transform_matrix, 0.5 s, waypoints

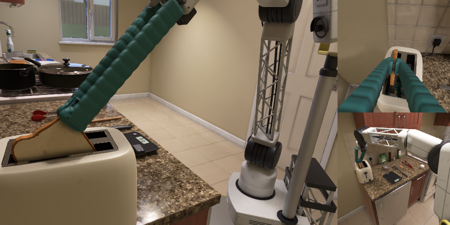R 569 858 261, 45 50 -74, 69 -72 -7, 1. Camera 339 1217 408, 18 -93 -32, -97 -21 8
matrix: 0.566 0.690 0.451 0.569 0.478 -0.720 0.503 0.858 0.672 -0.069 -0.737 0.261; gripper: 0.001

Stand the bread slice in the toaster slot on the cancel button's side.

matrix: 0.532 0.692 0.487 0.549 0.450 -0.719 0.531 0.843 0.717 -0.064 -0.694 0.237; gripper: 0.000
